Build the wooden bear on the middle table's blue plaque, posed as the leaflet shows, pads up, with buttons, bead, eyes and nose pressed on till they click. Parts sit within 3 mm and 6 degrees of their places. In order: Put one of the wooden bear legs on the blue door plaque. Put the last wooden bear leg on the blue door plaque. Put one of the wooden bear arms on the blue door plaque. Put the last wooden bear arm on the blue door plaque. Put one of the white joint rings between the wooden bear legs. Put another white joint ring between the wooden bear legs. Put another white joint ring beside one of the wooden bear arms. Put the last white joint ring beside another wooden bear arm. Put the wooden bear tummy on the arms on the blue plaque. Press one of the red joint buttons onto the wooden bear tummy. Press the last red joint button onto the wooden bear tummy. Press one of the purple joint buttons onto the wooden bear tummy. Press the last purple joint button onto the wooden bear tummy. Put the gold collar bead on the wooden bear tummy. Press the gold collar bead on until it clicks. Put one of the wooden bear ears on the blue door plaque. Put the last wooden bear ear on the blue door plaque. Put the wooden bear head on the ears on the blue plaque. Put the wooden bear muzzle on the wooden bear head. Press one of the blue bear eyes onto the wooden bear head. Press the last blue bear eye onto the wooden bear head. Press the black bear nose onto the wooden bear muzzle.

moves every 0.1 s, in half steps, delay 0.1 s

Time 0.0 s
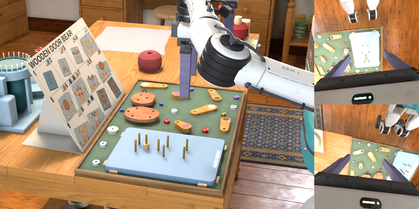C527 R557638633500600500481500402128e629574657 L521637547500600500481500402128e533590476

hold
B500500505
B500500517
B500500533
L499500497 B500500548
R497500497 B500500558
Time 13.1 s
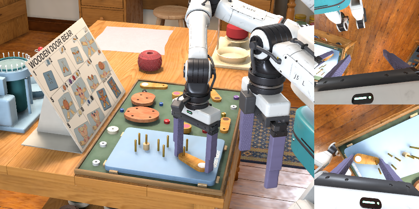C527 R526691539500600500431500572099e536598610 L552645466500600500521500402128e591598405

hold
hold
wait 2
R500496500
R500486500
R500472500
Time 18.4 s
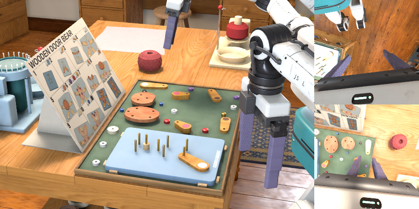C527 R512655666485599502523502597042e593611661 L552645466500600500521500402128e591598405

R499534508494500493500e482530501
R495530506496498494500e476526500
R490526502496496494500e475522497
R489522500498496495500e473516497
R490516498499496493500
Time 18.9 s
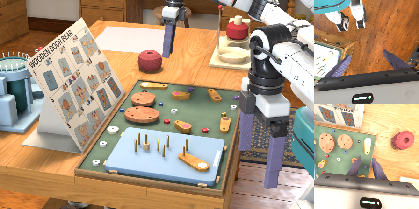C527 R511664668491599496522506597042e588619661 L552645466500600500521500402128e591598405

R490512498501496494500
R487508499502494496500
R487502499502494496500e476504494
R487500499502496496500e481494494 Le503496499
R489498500503496497500e481494494
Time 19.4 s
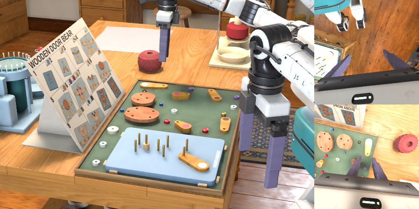C527 R507667668497600496517505598042e580622659 L552645466500600500521500402128e591598405

R491494500503496497500e483494494 Le502500501
R491496500503498497500e486496492
R493494501503498499500e488496492
R495494502503498497500e490496493
R495494502503498499500e491494496
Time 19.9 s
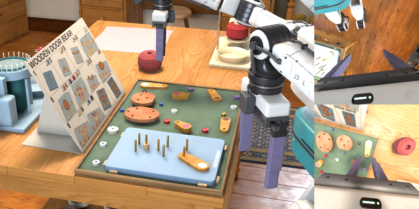C527 R505666668499600499514502599042e576620657 L552645466500600500521500402128e591598405

R496496500
R497496501501498498500
hold
hold
hold
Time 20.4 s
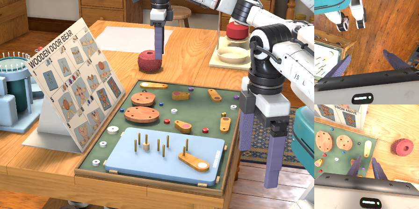C527 R504665668500600500513500599042e574620656 L552645466500600500521500402128e591598405

R500512500
R500526500
R502550501
R500570500
R500578500501502503500
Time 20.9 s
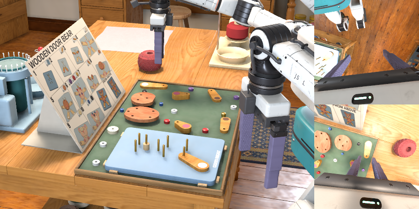C527 R504673668501600500513500599042e577621657 L552645466500600500521500402128e591598405

R500574500
R502554501
R500532500
R501514498
R500504500
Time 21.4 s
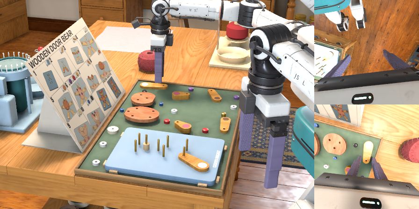C527 R504688668499600500514500599042e579623658 L552645466500600500521500402128e591598405

hold
hold
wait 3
R500508500
R500516500
R500522500
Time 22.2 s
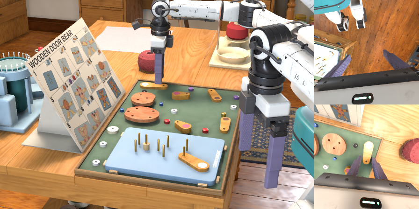C527 R504689668499600500514500599042e579623658 L552645466500600500521500402128e591598405

R499524502
R499520502
R500516500
hold
hold
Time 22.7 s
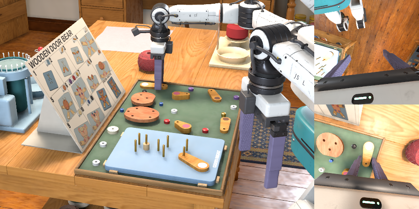C527 R504694668499600500514500599042e579623658 L552645466500600500521500402128e591598405

R500500500
R500500500500500500460
R500500500500500500460
R500500500500500500460
hold
R500500500500500500490
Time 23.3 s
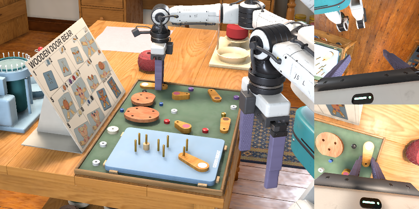C527 R504694668499600500514500599033e579623658 L552645466500600500521500402128e591598405

R500500500500500500490
R500500500500500500490
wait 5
R500486500
R500468500500498500500
R501442494500482500500
R503422484500462500500
R510428458501446498500
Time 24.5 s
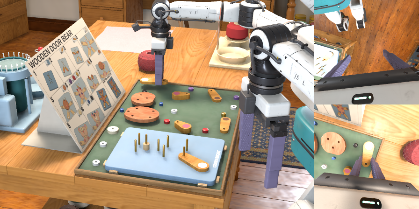C527 R504685667499600500504500600033e580622658 L552645466500600500521500402128e591598405

R514448434501436498500
R516472421501432498500
R517492418498432499500
R517502418498432499500
R516502420499432497500
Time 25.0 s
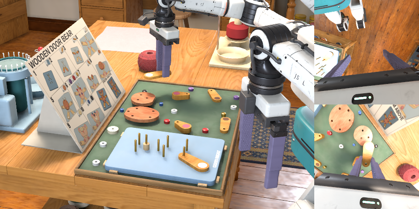C527 R508675651499600501450499587033e582622659 L552645466500600500521500402128e591598405

R515500423499432497500
R516500426498430499500
R515500428498432499500
R515500428498432499500
R514500430498432499500
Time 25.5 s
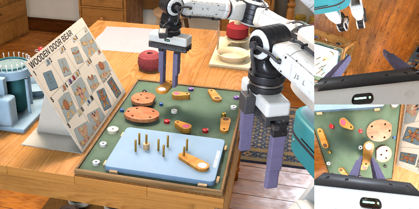C527 R512675627499600500405499531033e579622658 L552645466500600500521500402128e591598405

R516500430498432499500e479494493 Le500502500
R516500430499432497500
R513498431500432500500
R514502430500432500500
R514500430498432499500
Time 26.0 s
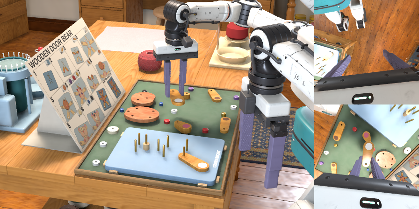C527 R516675608500600500406500466033e572621655 L552645466500600500521500402128e591598405

R514500430498432499500
R515500428500432500500
R516500426500432500500
R517500424498432499500
R516500421498432499500e451494463
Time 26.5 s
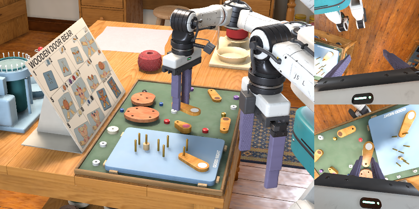C527 R520675590500600500442500419033e563621650 L552645466500600500521500402128e591598405

R516500420500432500500e448492459
R516500415500434500500e442494448
R517500413498436499500e444500444
R516504420498442499500e450500445
R514510434498452499500
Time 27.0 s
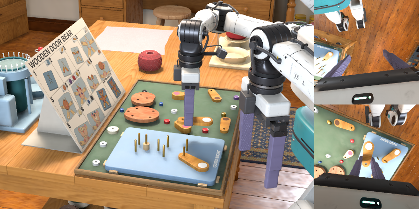C527 R525675565501600500508500400033e545620634 L552645466500600500521500402128e591598405

R508518458500468500500
R504524482500480500500
R500518496498490499500
R500506500
R500500500499500502500
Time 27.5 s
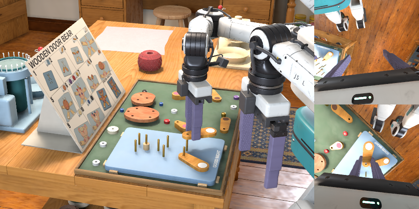C527 R527680557501600500531500405033e542622630 L552645466500600500521500402128e591598405

hold
hold
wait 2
R500502500
R500506500
R500508500500498500500
